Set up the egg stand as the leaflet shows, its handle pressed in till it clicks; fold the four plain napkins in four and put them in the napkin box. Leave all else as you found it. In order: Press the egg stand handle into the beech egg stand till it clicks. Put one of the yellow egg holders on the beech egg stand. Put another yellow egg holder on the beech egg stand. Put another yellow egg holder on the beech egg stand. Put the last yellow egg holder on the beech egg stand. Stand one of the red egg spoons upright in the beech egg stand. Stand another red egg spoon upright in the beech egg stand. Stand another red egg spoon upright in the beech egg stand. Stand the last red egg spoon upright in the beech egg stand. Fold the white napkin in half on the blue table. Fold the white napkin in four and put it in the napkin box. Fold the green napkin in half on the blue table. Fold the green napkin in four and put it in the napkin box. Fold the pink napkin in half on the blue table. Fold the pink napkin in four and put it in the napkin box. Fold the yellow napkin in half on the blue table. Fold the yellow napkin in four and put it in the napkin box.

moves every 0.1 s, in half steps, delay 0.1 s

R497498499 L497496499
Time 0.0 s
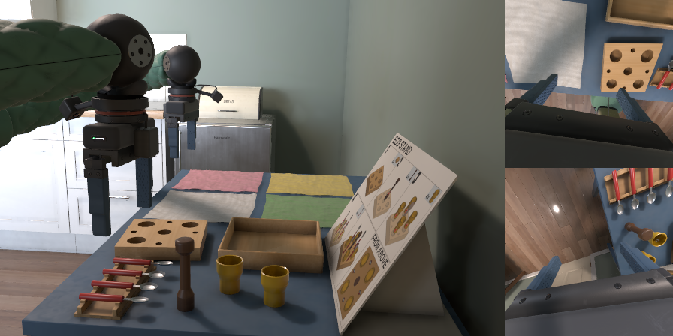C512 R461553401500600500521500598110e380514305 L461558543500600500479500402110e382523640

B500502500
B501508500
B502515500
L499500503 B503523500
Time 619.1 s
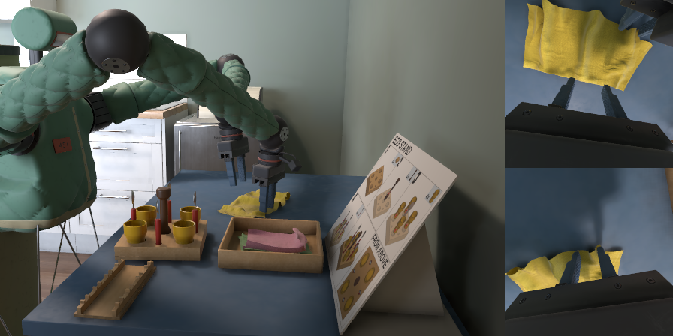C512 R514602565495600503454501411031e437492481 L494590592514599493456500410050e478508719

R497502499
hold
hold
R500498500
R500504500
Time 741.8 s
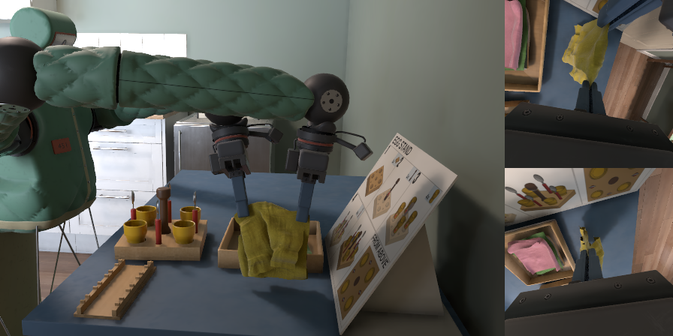C512 R526570454486599498492496400003e407505443 L500570457518591462492463408002e475516604

hold
hold
hold
hold
hold
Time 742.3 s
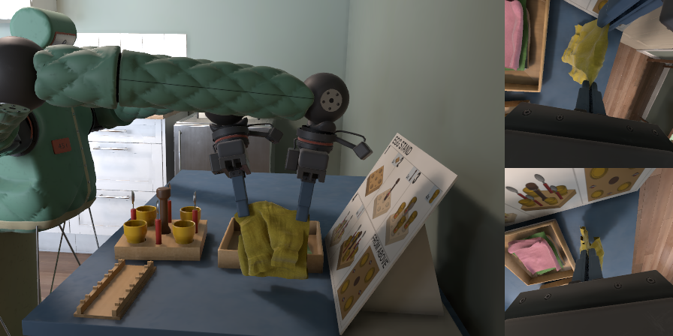C512 R526570454486599498492496400003e407505443 L500570457518591462492463408002e475516604

R500498504 L500498504
R501502506 L502502508
R506508511 L507510512501502502500
R509512516499500498500 L509514516
R510512522 L509512520
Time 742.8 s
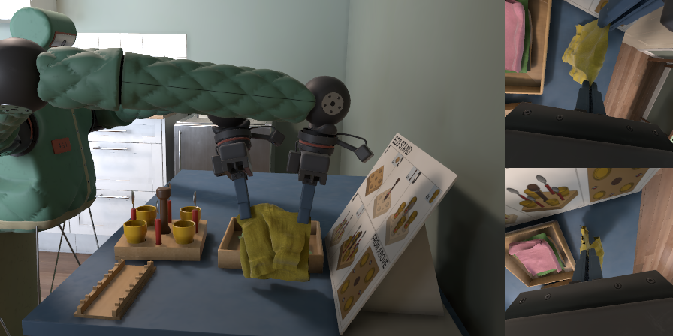C512 R528572456487599497491496400003e408506444 L502572458517591462492463407002e476518606

R507510526 L507508526
R505502527 L506502528
R505498529 L506500531
R504496532497500499500 L504498532e508510511
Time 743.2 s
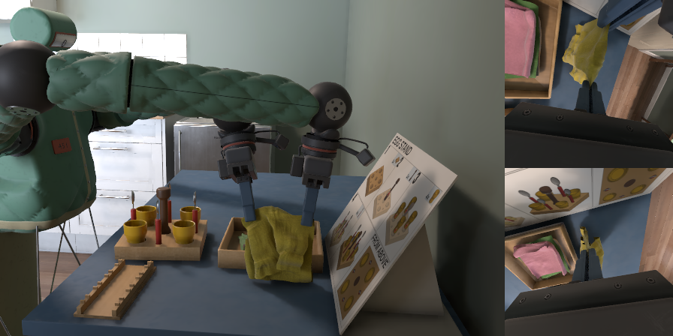C512 R529574461487599497491496400003e411506445 L504574464518591462492463408002e479519611

R505498534e528502521 L504496532e508508514
R505496534497500499500 L505496534e509508516
R506496536496500500500 L505496534e510512518
R505498534 L505496534
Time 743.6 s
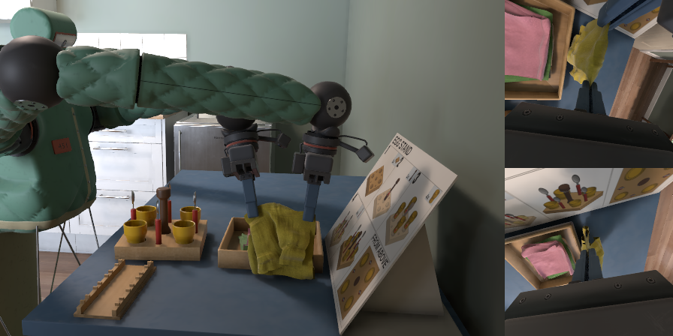C512 R531574469487599494492493401003e413504448 L505574472518591462492463408002e482517618

R504498532497500499500 L505498534
R502498533497500499500 L502500533
R500498534496500500500 L502500533
R500500534496500500500 L500500534499502503500
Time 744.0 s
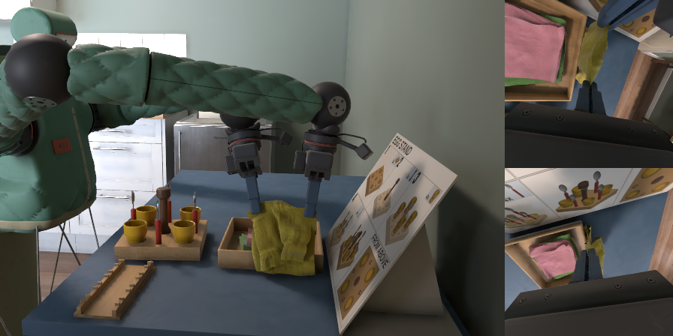C512 R532575475487599492491491401003e416503451 L506575477517591462492463408002e484517625

R499502532496500497500 L500500534
R499504532496500497500 L500502534
R499502532497500499500 L499504532498500501500e509512520
R499504532496500500500 L499504532
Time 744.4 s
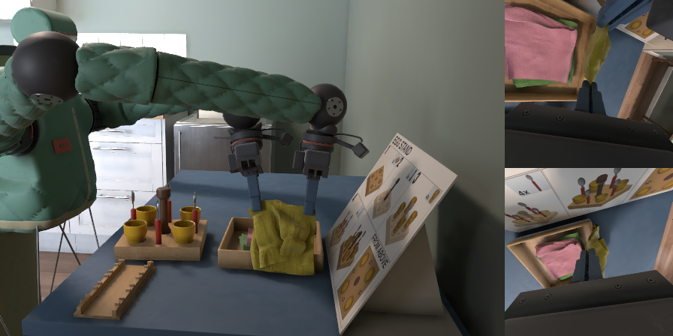C512 R532576483488599489491488401003e417503452 L507576485516591461492462408002e487518632

R498504533496500500500 L497504531498500501500
R497506531496500500500 L498506530
R498508530496500500500 L498508530498500501500
R498510530496500500500 L498510530
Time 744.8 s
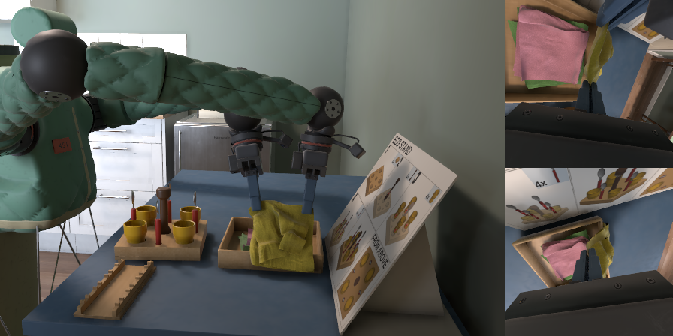C512 R532578488488598486492485401003e420502455 L507578490515590460492461408002e489519639

R498510529496500500500 L496510530498500501500
R496510530496500500500 L497510531
R496510530494500501500e528506526 L498510530497500499500e507514521
R498512529494500501500e529504528 L498510529
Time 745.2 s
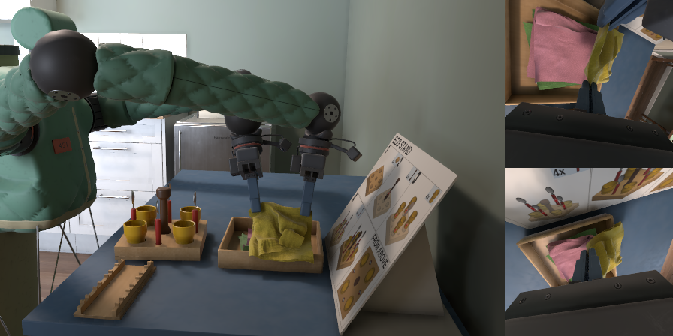C512 R532582495487598482492481402003e423501458 L506582497515590458492459409002e490520645

R498510529493500499500 L498512529
R498512529493500499500 L497514527498500501500
R497514527494500501500 L497514527
R497516527494500501500 L499514528
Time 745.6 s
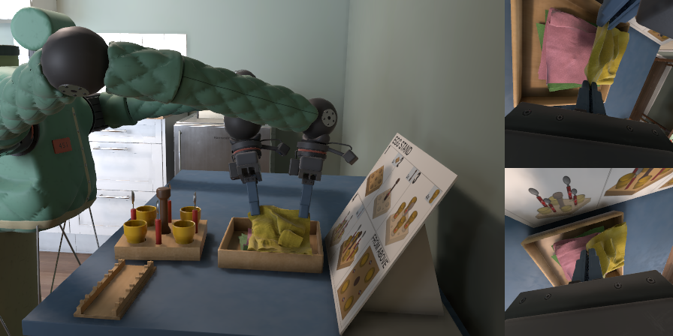C512 R532585500487597477492476403003e426500461 L506585503515589458492458409002e491521651

R497516527494500501500 L498516526497500499500
R498516526493500499500 L498518526
R499516523493500499500 L497518524498500501500
R499518523493500499500 L496518523498500501500
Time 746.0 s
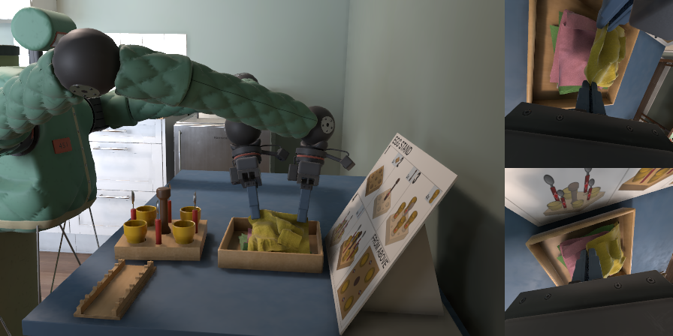C512 R532589505487595473492472404003e429501465 L506589507515589456492457410002e492524657

R498520522494500501500 L499518523
R497518520494500501500 L500518521e503516510
R497514515493500499500 L497516515
R498508513493500499500 L497510511
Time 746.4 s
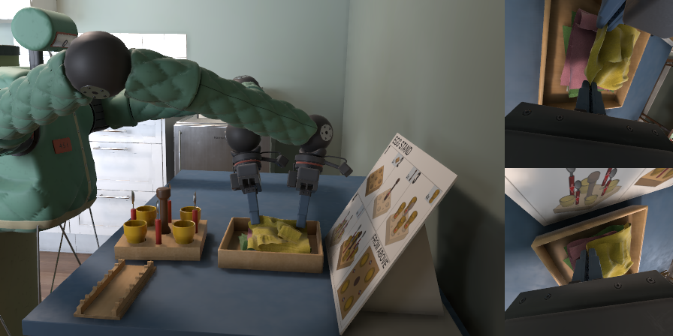C512 R532594509487594468492467406003e432502468 L506594511515589456492457410002e493525660

R498504508 L498504508
hold
R498498501
hold
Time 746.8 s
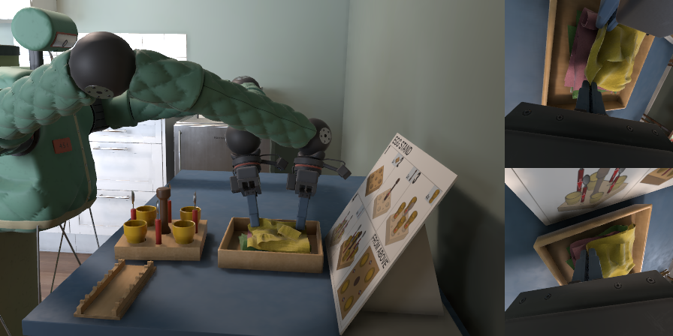C512 R532595509487593467492466406003e433502469 L506594512515589456492457410002e493526661

hold
R499496503500500500519 L499496503500500500520
hold
hold
hold
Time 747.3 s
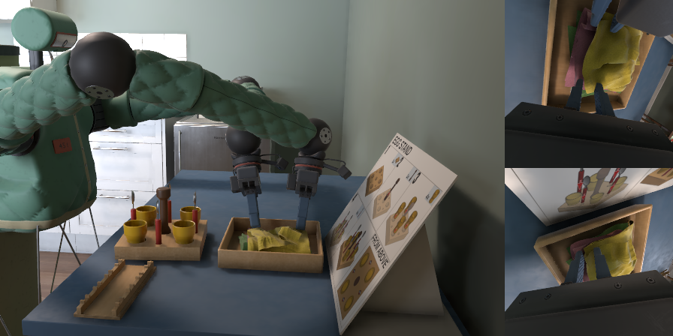C512 R532595509487593467492466406022e433502469 L506594512515589456492457410022e493526661

hold
R497490504 L497490504
R499480507 L498482505
R501464513 L500466512
R501454518500500500506 L498454517499500498506
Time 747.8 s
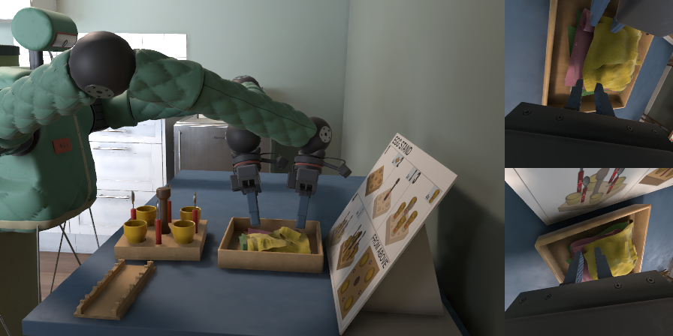C512 R532593510487594467492466406022e433500470 L506592512515589456492457410022e493524662

R498452517 L499452523
R498456513500500500508 L500456525500500500505e499492519
R497466506500502500500 L501464527e499492514
R495476503501506497500 L500470530503502501503
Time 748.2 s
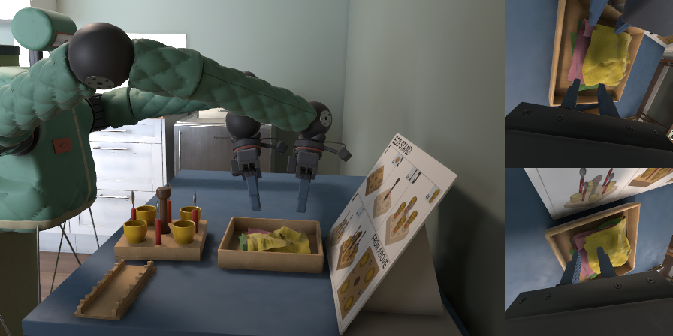C512 R532583513487594467492466406030e432497471 L506583517515588456492457410033e492520667

R493482499503512496500 L498474533506504499500
R492482498503516494500e503502501 L496478534508504498503
R492482498505520493500 L497480536508506498500
R492484498505522493503 L498482538509506500500
